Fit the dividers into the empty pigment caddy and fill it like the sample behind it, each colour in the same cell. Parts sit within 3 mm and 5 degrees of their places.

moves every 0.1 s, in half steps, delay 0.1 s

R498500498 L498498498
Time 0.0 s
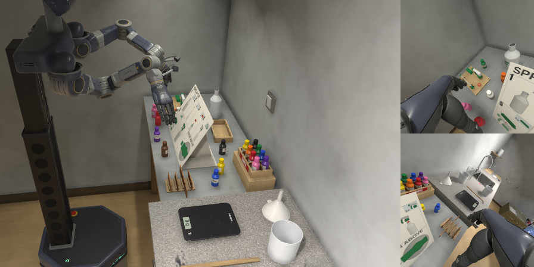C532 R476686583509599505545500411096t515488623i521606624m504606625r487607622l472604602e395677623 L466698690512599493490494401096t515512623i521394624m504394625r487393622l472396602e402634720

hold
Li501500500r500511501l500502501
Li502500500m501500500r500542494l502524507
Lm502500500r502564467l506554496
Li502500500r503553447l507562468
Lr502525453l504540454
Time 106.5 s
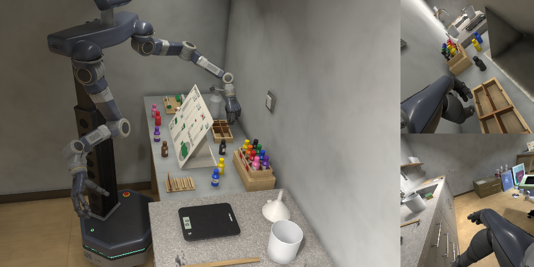C532 R420729483573564475468500405096t515488623i521606624m504606625r487607622l472604602e416713592 L557737665504600497472504596014t515468624i524439626m507438625r490459566l479461560e490662733

L530454445508470477500e544404463
L528456446509472479500
L520462453505476484500e543386423
L513470461502480487500e532398415
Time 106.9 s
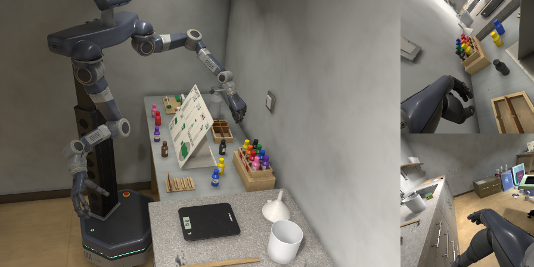C532 R420729483573564475468500405096t515488623i521606624m504606625r487607622l472604602e416713592 L565728654519598507452503588014t515468624i524439626m507438625r490459566l479461560e498642725

L509474466502484490500e520420419
L507474462502484492500e512452437
L504470448502478490500e511510474
L503462435501472488500e512540489
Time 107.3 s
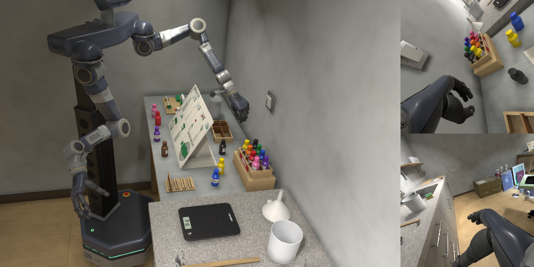C532 R420729483573564475468500405096t515488623i521606624m504606625r487607622l472604602e416714592 L568722645526596512442505581015t515468624i524439626m507438625r490459566l479461560e503624709

L500454423496470488500
L491454412494468489500
L480458404492470493500
L472460401489472497500e512504421
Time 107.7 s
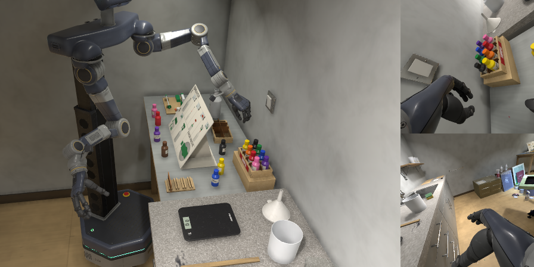C532 R420729483573564475468500405096t515488623i521606624m504606625r487607622l472604602e415713592 L568713629530594517427512567015t515468624i524439626m507438625r490459566l479461560e506631703

L465464405487476498500e508502421
L460466408487478500500e503502421
L454470411483478502500e500506423
L450472411481480503500e495506428
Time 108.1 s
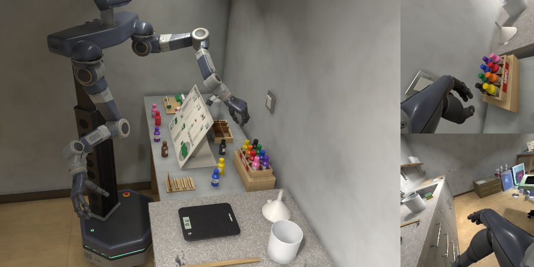C532 R420729483573564476468500405096t515488623i521606624m504606625r487607622l472604602e415714592 L562706610529595514417518552015t515468624i524439626m507438625r490459566l479461560e508632686

L446478413482482505500e492508425
L445478414482482505500e488510427
L441484416482480505500e483514423
L435490417482480505500e478516421
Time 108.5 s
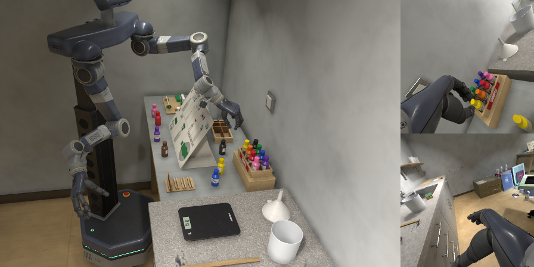C532 R420729483573564475468500405096t515488623i521606624m504606625r487607622l472604602e415713592 L550700587524597504408521534015t515468624i524439626m507438625r490459566l479461560e506633671

L429498422483480507500e474520421
L425504429483478507500e468518424
L420514436486478508500e464520429
L415524443486480508500e461526428
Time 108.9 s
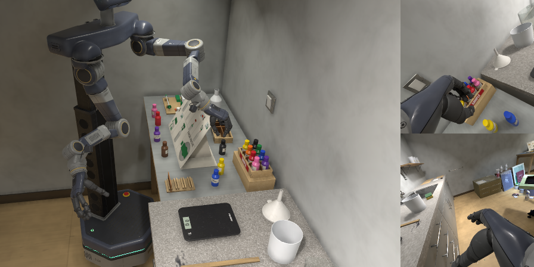C532 R420729483573564476468500405096t515488623i521606624m504606625r487607622l472604602e415714592 L535699569519598495403520516015t515468624i524439626m507438625r490459566l479461560e501636654

L413534456489480508500
L412544468491480509500
L413554481493482508500
L414558492496486509500
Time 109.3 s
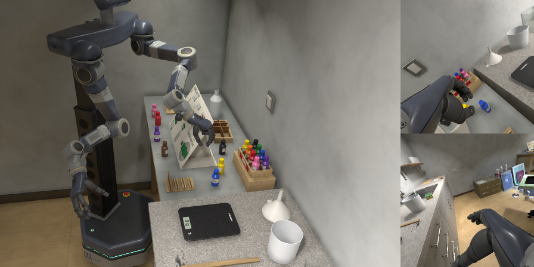C532 R420729483573564475468500405096t515488623i521606624m504606625r487607622l472604602e415713592 L518705559514598490401515501015t515468624i524439626m507438625r490459566l479461560e492643640

L415562498497486511500e467534468
L416566500497486511500e464532467
L419568501498486508500
L420566500498486508500
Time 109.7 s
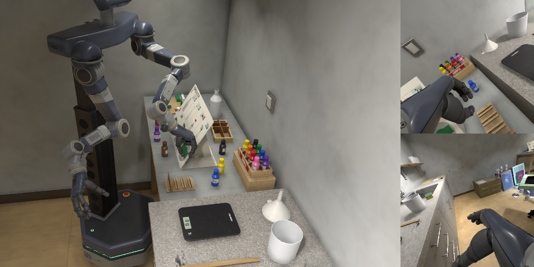C532 R420729483573564476468500405096t515488623i521606624m504606625r487607622l472604602e415714592 L499719557509599488401507489015t515468624i524439626m507438625r490459566l479461560e485650633

L430562501498488508500
L447556503497490506500
L468546504497494504500
L486538503
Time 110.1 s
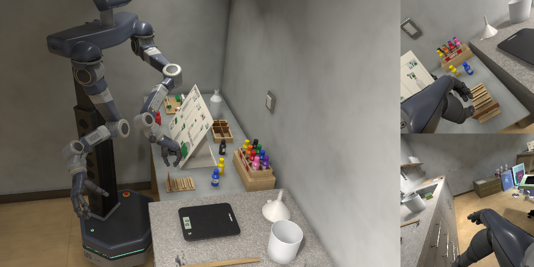C532 R420729483573564476468500405096t515488623i521606624m504606625r487607622l472604602e416714592 L482735556504599486402501479015t515468624i524439626m507438625r490459566l479461560e477660628

L496524502
L498510501
L499500503e496494497
hold
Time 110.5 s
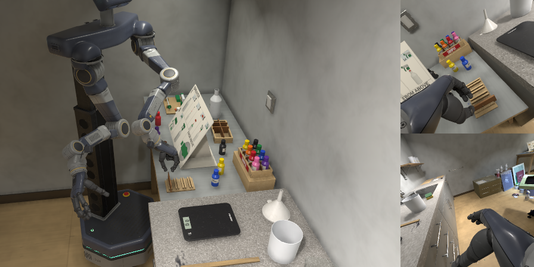C532 R420729483573564476468500405096t515488623i521606624m504606625r487607622l472604602e416714592 L480741556503599486403500478015t515468624i524439626m507438625r490459566l479461560e474663627

hold
hold
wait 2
L500498504
L501498506
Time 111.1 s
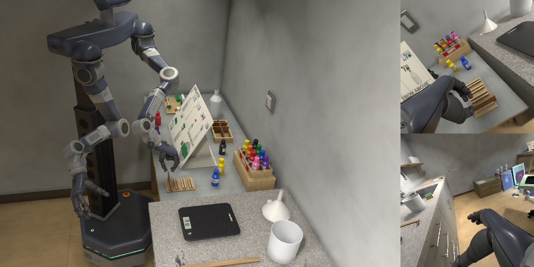C532 R420729483573564476468500405096t515488623i521606624m504606625r487607622l472604602e415713592 L480741556503599486402500478015t515468624i524439626m507438625r490459566l479461560e474662627

hold
hold
hold
L497516504
L496532505501500502500
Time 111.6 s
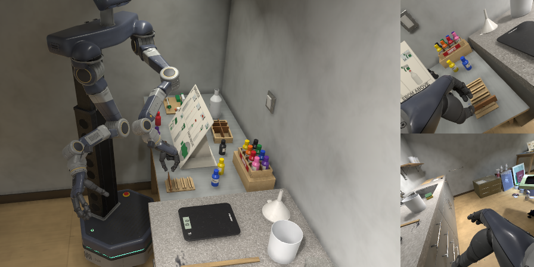C532 R420729483573564476468500405096t515488623i521606624m504606625r487607622l472604602e415713592 L481741556503599486402500478015t515468624i524439626m507438625r490459566l479461560e474662627

L496536505
L499532503
L499528503
L500524504
